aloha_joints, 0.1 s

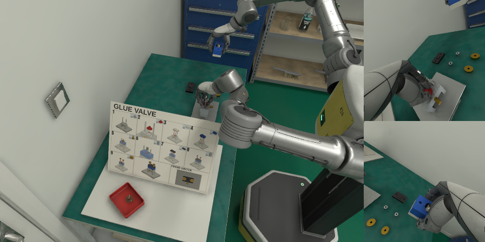R joints 108 95 -113 100 -82 42 -153, 605 -408 193, 0 9 -100, 100 0 0, 37, tips 14 23 134, 25 76 135, 6 76 135, -12 76 131. L joints 100 27 -99 107 52 -57 93, 609 -139 88, 0 0 -100, -90 44 0, 7, tips 17 -39 134, 25 -60 136, 6 -63 135, -11 -56 131. Torso joints 643. Base. Camera 537 730 963, 13 -63 -77, -97 -23 2
[1.743, 0.474, -1.735, 1.868, 0.911, -0.992, 1.616, 0.07, 0.017, -0.039, 0.134, 0.025, -0.060, 0.136, 0.006, -0.063, 0.135, -0.011, -0.056, 0.131, 1.891, 1.660, -1.977, 1.751, -1.439, 0.731, -2.671, 0.35, 0.014, 0.023, 0.134, 0.025, 0.076, 0.135, 0.006, 0.076, 0.135, -0.012, 0.076, 0.131, 0.643, 0.000, 0.000, 0.000]

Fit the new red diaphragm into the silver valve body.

[1.749, 0.477, -1.731, 1.874, 0.919, -0.997, 1.614, 0.00, 0.017, -0.046, 0.132, 0.024, -0.054, 0.134, 0.006, -0.064, 0.135, -0.011, -0.056, 0.131, 1.894, 1.662, -1.976, 1.752, -1.440, 0.734, -2.671, 0.21, 0.014, 0.046, 0.128, 0.024, 0.064, 0.132, 0.006, 0.070, 0.133, -0.012, 0.072, 0.130, 0.643, 0.000, 0.000, 0.000]
